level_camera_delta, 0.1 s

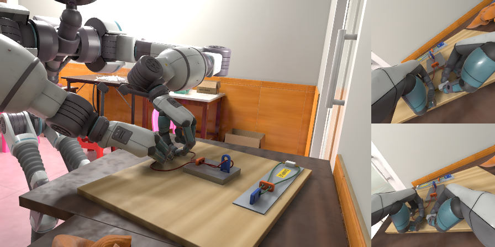R -40 268 741, 54 57 62, 75 0 -66, 0, tips 23 45 153, 24 73 155, 9 57 78. L -4 282 784, 8 100 -5, -86 10 49, 0, tips 22 -51 135, 28 -65 136, 9 -55 82. Base. Camera 1078, 1 24 97, 100 -6 0

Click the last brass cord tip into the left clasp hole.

R503502505500499500500t504538481i508462480m500500500 L498500499500501500500t505483489i504517489m500500500 B500500500
